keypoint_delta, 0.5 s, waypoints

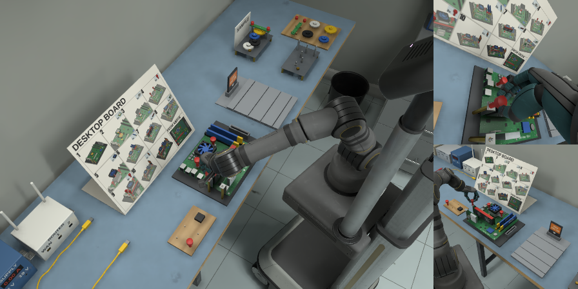R -29 1035 678, 0 100 0, -44 -1 90, 11, tips 5 28 103, 20 50 105, 6 53 105. Base. Camera 1157, 0 79 61, 100 0 0

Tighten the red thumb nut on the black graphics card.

R500500500501499505505499497t500499500i500500500m500501500 B500500500
